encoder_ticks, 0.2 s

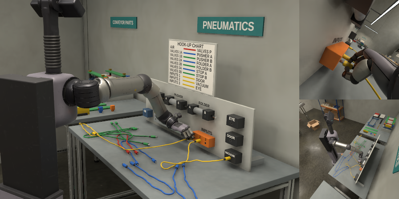R joints 97 20 19 58 89 84 -17, 544 -406 904, 13 -53 -84, -49 -77 41, 3, tips 13 28 90, 15 48 92, 5 38 53, -8 36 47. Torso joints 825. Base. Camera -957 -1048 1488, 84 49 -23, 51 -86 1
3153,2274,2266,2712,3055,3003,1851,3,13,28,90,15,48,92,5,38,53,-8,36,47,825,0,0,2048

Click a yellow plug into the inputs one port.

3180,2281,2260,2776,3049,3007,1889,0,18,51,74,21,25,73,5,38,52,-8,37,46,825,0,0,2048
